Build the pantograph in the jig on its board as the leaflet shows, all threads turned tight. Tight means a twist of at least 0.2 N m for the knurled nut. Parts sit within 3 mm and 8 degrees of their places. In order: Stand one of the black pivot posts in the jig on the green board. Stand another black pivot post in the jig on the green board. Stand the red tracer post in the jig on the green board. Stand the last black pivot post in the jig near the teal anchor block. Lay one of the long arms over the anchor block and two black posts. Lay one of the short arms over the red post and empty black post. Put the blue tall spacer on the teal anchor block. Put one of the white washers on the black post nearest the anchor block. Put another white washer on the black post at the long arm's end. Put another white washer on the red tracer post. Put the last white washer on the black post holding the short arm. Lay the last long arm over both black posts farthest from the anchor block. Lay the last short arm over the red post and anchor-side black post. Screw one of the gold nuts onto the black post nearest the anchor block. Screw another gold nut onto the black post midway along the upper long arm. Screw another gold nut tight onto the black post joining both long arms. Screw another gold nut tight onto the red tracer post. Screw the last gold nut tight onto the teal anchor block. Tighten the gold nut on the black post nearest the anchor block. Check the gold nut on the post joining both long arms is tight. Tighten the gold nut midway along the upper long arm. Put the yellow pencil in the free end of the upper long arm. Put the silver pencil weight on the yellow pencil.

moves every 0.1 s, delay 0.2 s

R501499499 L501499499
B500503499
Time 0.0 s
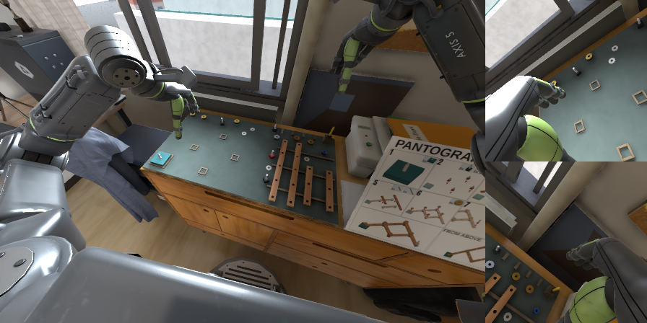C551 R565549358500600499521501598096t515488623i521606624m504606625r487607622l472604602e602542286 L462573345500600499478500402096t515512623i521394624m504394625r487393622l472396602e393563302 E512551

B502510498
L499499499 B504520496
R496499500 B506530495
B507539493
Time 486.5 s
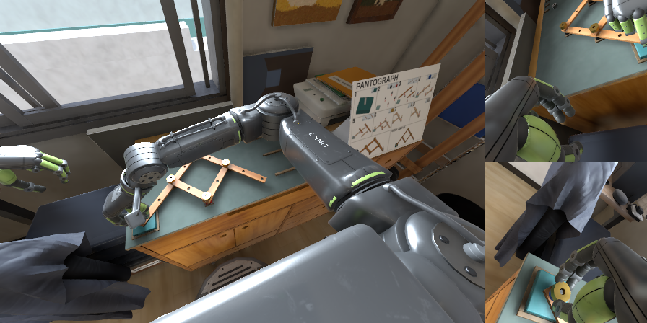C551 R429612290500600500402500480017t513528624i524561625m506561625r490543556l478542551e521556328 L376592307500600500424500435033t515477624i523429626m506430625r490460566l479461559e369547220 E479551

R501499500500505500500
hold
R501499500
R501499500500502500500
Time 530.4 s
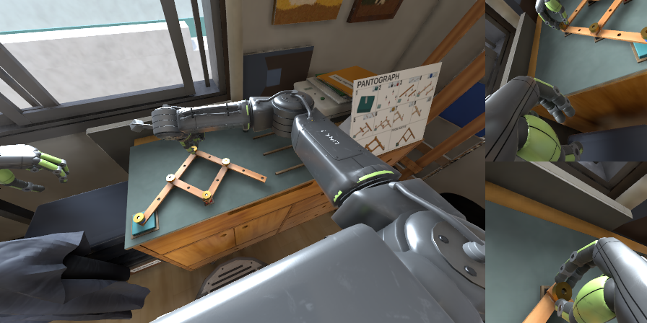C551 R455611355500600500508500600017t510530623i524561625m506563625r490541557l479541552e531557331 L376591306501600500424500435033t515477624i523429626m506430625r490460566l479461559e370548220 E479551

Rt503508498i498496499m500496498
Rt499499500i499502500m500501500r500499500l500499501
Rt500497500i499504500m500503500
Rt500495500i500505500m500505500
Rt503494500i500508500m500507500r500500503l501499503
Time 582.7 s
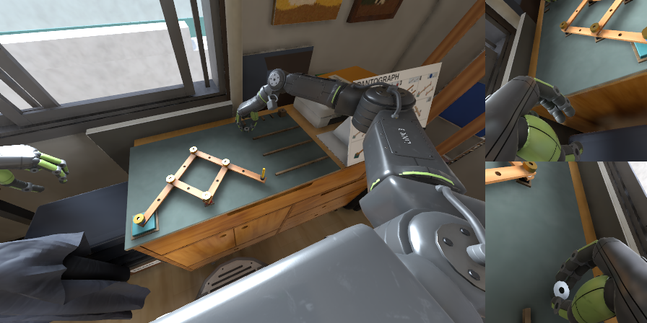C551 R507611383500600500401500516017t516531624i524564625m507562626r490541557l479540552e582552327 L375591306500600500424500435033t515477624i523429626m506430625r490460566l479461559e369547219 E479551

R510480452t501516495
R510481450i499493498m500491496
R510482450
R511483450e523495479
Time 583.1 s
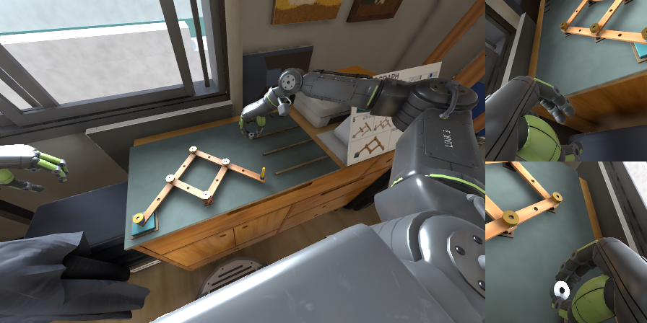C551 R511601362500600501401500516016t516531624i524563625m506561625r490543556l478541551e597546318 L375591306500600500424500435033t515477624i523429626m506430625r490460566l479461559e369547220 E479551

R511484451e523497478
R510485450500500501500e521498477
R510488453
R508492463
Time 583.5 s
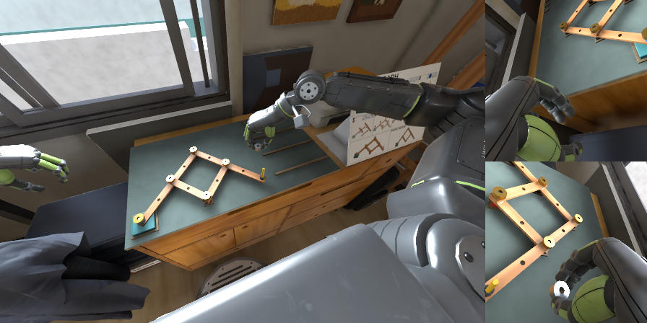C551 R515594341500600501401499516016t516531624i524563625m506561625r490543556l478541551e608545309 L375591306500600500424500435033t515477624i523429626m506430625r490460566l479461559e369547220 E479551

R506496475500499501500
R503498488
R501499496t500511497i499495499m500493497
hold
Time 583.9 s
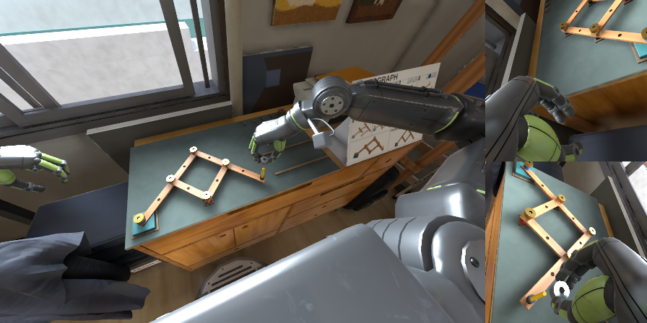C551 R518591325498600501401498515016t516531624i524563625m506561625r490543556l478541551e615546301 L375592307500600500424500435033t515477624i523429626m506430625r490460566l479461559e369547220 E479551

hold
R500508500499500499500
R499516500
R500515500
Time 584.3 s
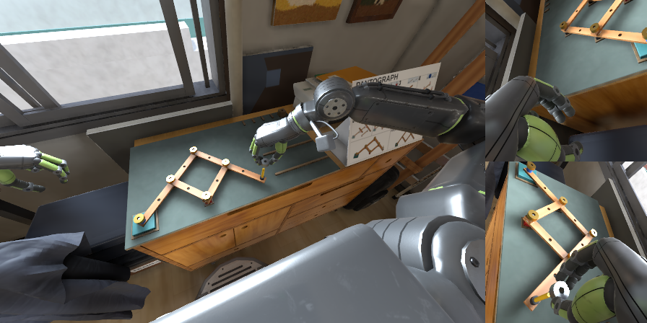C551 R518591324498600501401498515017t516531625i524563625m507561625r490543556l478541551e615546300 L375592307500600500424500435033t515477624i523429626m506430625r490460566l479461559e369547220 E479551

R501511499
R501509499
R501509499
R501513499501500500500
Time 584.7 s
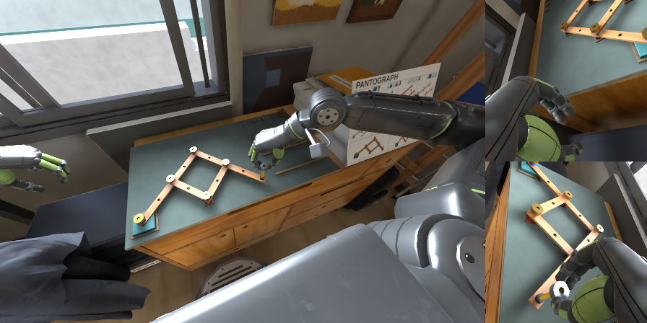C551 R518597324499600500401499515017t516531625i524563625m507561625r490543556l478541551e615547301 L375592307500600500424500435033t515477624i523429626m506430625r490460566l479461559e369547220 E479551

R500518499
R501519499
R501517500
R501509500
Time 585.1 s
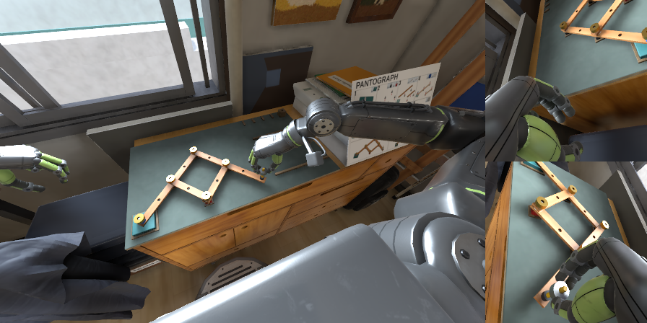C551 R518603324499600501401499515017t516531625i524563625m507561625r490543556l478541551e614549301 L375592307500600500424500435033t515477624i523429626m506430625r490460566l479461559e369547220 E479551

hold
hold
Rt500508498i499496499m499495498
Rt500503499i500499499m500498499
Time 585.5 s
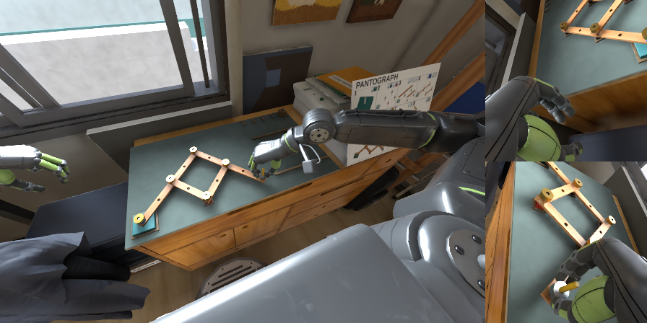C551 R518608324499600501401499515017t516531625i524563625m507561625r490543556l478541551e614550301 L375592307500600500424500435033t515477624i523429626m506430625r490460566l479461559e369547220 E479551

Rt500499500i500501500m500501500
Rt500497500i500503500m501503500
Rt500495500i500505500m500505500
Rt500494500i500506500m500508500r500498504l500500503
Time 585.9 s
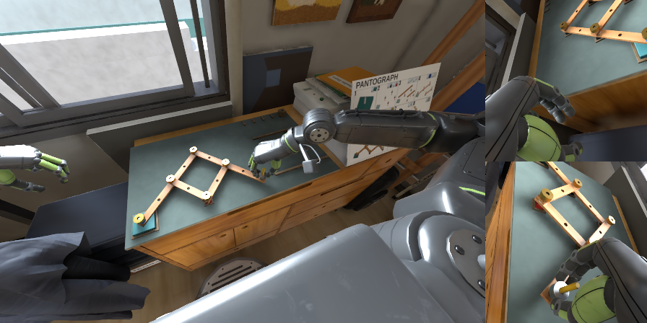C551 R518608324499600501401499515019t516529625i524564625m506562626r490543556l478541551e614550301 L375592307500600500424500435033t515477624i523429626m506430625r490460566l479461559e369547220 E479551

Rt500496500i500503500m500505500r500499504l500499503
Rt500499500r500498507l501498506
Rl501499503
Rr500500503l500500503
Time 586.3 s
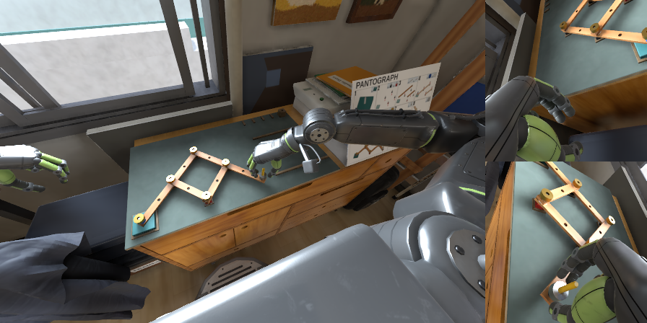C551 R518608324499600501401499515031t515524625i524570625m507569626r490541559l478541553e614550301 L375592307500600500424500435033t515477624i523429626m506430625r490460566l479461559e369547220 E479551

Rr500500502l500500502
Rr500500502
hold
R500498499t500494500i500505500m500505500r500500502l501500501
R500487499t500485500i500515500m500515500
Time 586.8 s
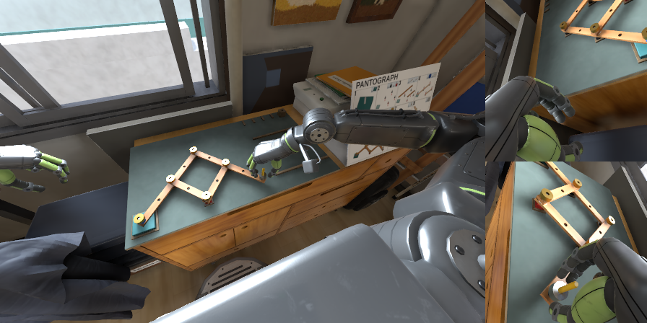C551 R518608324499600501401499515030t515524625i524569625m507570626r490541565l478540558e614550301 L375592307500600500424500435033t515477624i523429626m506430625r490460566l479461559e369547220 E479551

R501475499
R502467499l500499501
R502463496
R506464485499500499500
